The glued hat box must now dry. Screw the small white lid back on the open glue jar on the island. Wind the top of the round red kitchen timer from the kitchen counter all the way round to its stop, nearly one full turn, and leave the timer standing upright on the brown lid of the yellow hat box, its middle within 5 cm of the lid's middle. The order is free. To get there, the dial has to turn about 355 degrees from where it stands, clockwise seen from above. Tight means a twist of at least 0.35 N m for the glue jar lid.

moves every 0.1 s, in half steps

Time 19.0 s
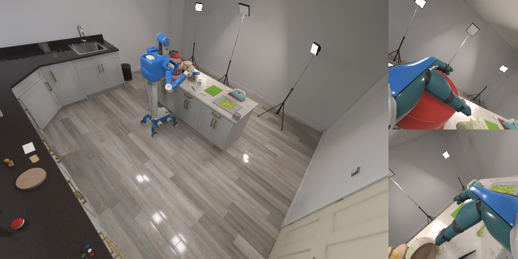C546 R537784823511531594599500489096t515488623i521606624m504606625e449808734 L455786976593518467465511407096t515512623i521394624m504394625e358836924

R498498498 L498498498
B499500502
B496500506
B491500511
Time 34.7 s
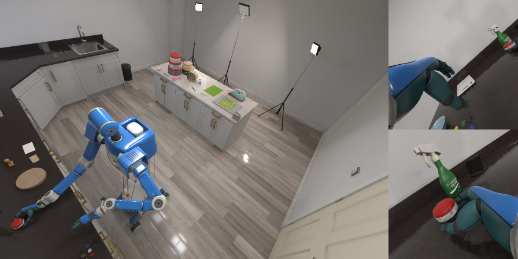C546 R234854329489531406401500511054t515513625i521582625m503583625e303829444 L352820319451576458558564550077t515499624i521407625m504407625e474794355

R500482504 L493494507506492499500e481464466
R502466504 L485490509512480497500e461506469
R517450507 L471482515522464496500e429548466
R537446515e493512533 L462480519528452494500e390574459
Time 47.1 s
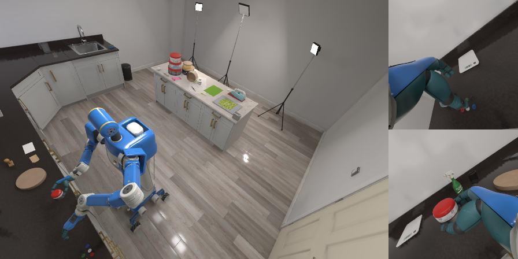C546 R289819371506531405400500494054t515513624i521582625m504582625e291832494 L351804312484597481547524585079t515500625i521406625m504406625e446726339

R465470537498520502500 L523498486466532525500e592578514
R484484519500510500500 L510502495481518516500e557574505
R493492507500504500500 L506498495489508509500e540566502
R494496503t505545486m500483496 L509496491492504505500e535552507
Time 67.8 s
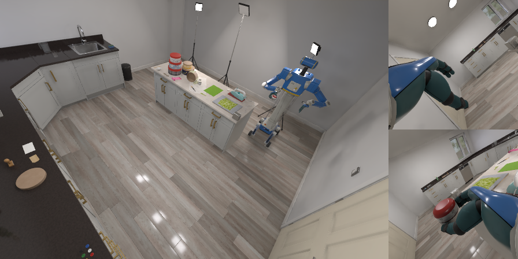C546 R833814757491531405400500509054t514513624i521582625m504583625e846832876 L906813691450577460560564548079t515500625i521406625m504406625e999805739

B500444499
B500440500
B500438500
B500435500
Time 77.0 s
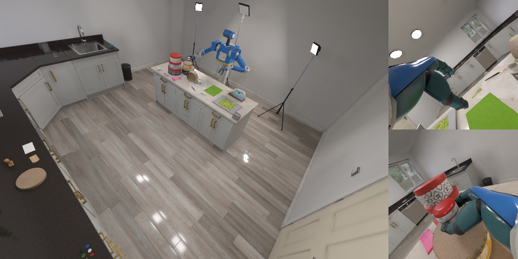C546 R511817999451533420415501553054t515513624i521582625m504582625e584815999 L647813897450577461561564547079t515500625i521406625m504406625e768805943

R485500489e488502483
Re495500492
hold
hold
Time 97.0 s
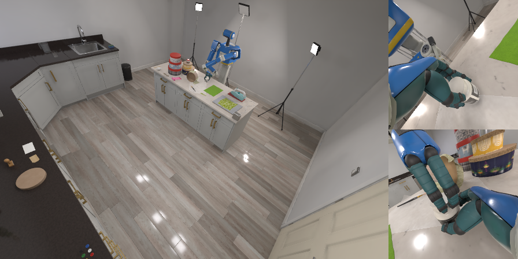C546 R602870937470550419406501535055t514513624i522582625m504583626e609838999 L603856935500600500410500456046t516486624i522426625m505425625e647768942

Rt506545486 L496500500498620500500
L496500500500620500500e493470507
L496500500500620500500e505464492
L496500502500620500500
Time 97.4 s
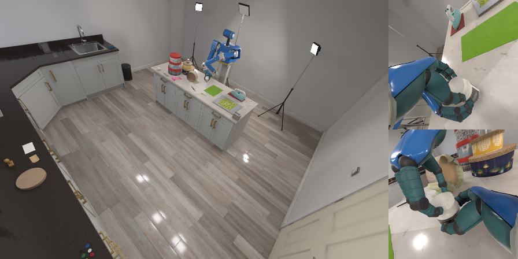C546 R602870937470550419406501535055t515513624i522582625m504583626e609838999 L602856935500600500407500536046t516486624i522426625m505425625e646762944

L498500502500620500500e516456479
L496498502498622500500e522460472
L496500504500610500500t500455485m500515495
L499500506500572500500
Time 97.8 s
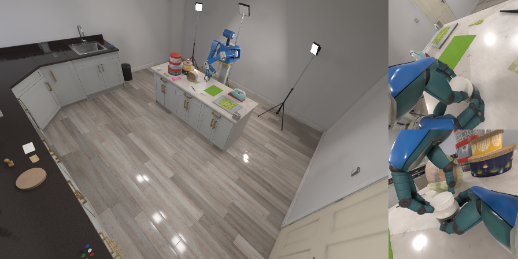C546 R602870937469551419407501536054t518512625i522582625m504582625e609838999 L601856935501600499460501592045t525486624i521425625m504427625e649753939

Lt492455485m501513496
Lt490454484
hold
Lt488455484i500530490
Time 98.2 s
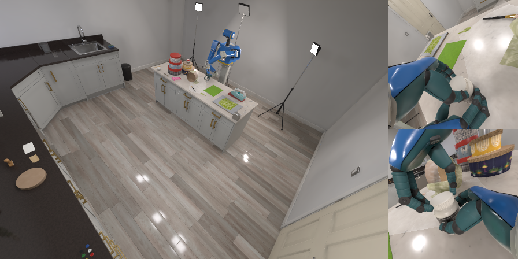C546 R602870937468551420407501537054t519513625i522582625m504582625e609838999 L601856935501600499471501596045t526486624i520425625m503428624e650751939

Rt499545485i499470493
Rt499535491i499477496m500488498 L498500504502504502500t495465491i500523494m501509497
Rt499512499i500492500m500496500 Lt497488499i500508499m501503499
Rt500499500i501501500m500501500 Lt501501500i500499500m500499500
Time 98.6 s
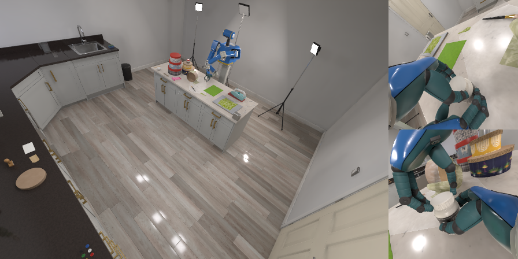C546 R602870937468551420407500537055t519512625i520583625m503582625e609838999 L601856935501600499472501596046t525486624i520424625m503427625e650751939

Rt500497500i501503500m501503500 Lt500503500i500497500m500497500
Rt500495500i501504500m501504500 Lt500505499i500496500m500496500
Rt499487499i501511500m501511500 L500500504t495509500i501490500m501489500
Rt497491500i500511500m501512500 Lt492505500i501489500m501488500
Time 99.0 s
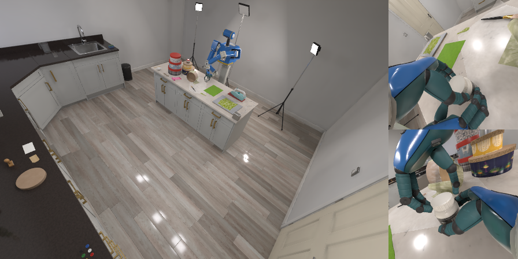C546 R602869937470550419406501535069t519506625i521590625m504589625e609838999 L601857935500600499473501596058t525492624i520417626m503420625e650751939

Rt497496500i500506500m500507500 Lt492501500i501494499m501491500
Rt498497500 L502496502t495503500i500496500m501493500
R503494508t499498500i500498500m500498500 L502484500t497503500m500497500
R507490515t499496500i499500500m500501500 L502468500t498504500i500498500m500497500
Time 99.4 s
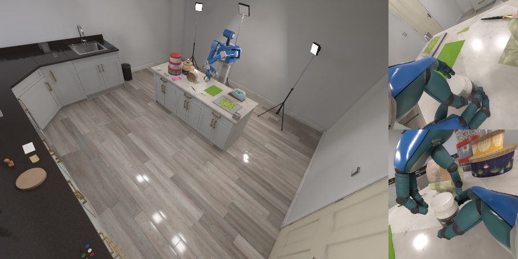C546 R602869937470550419406501535082t516499625i521596625m504596625e608838999 L601856935500600500473500596072t517496624i521409625m504410625e650751939

R513478531i500501500m500501500e490504519 L510448497
R516468543t500497500i500503500m500503500 L519434492
R521456556 L540428480
R525450562t500497500i500503500m500503500e504512550 L561432469
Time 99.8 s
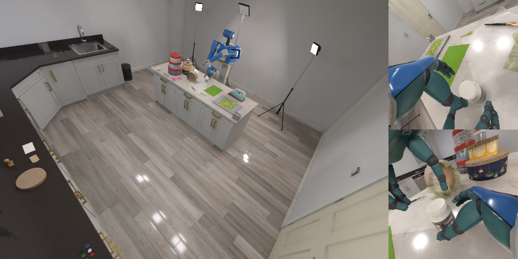C546 R605864945470550419406501535088t515495625i521598625m504598625e607839999 L604845933500600500473500596074t516498624i521409625m504408625e655741936

R528444566t500498500e525518560 L575436461
R525446562e542522565 L575442461
R521456552e545520556 L563452468
R513468537e529512536 L546466476
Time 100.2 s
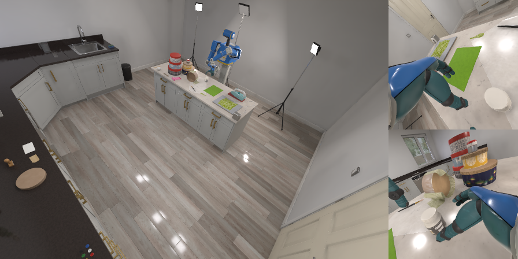C546 R610854957470551419406501535092t515493624i521600625m504600626e613843999 L618834926499600500473500596074t516498624i521409625m504408625e668729929

R506482520 L523482488
R501492506
hold
L498498502
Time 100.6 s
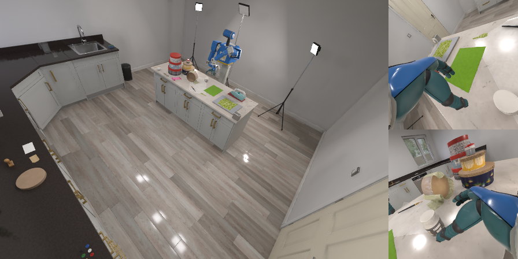C546 R611852959470550419406501535092t515493624i521600625m504600626e614844999 L621832924500600500473500596074t516498624i521409625m504408625e671727928

hold
hold
hold
hold
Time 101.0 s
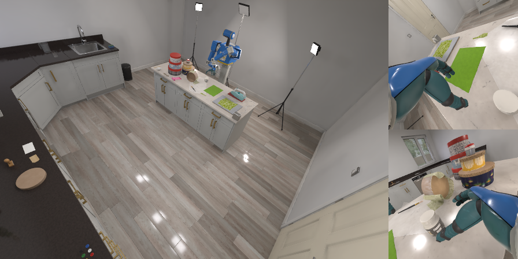C546 R611852959470550419406501535092t515493624i521600625m504600626e614844999 L621832924500600500473500596074t516498624i521409625m504408625e671727928

hold
hold
hold
hold
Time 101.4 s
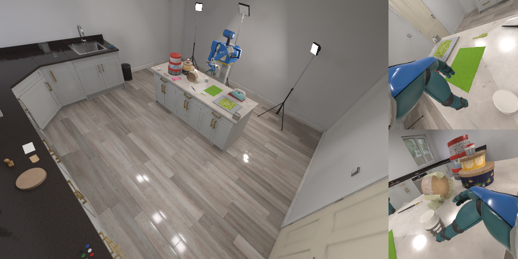C546 R611852959470550419406501535092t515493624i521600625m504600626e614844999 L621832924500600500473500596074t516498624i521409625m504408625e671727928

hold
hold
hold
hold
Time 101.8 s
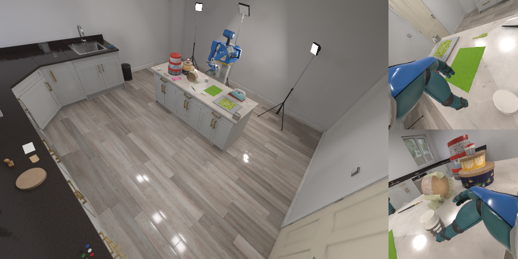C546 R611852959470550419406501535092t515493624i521600625m504600626e614844999 L621832924500600500473500596074t516498624i521409625m504408625e671727928

done
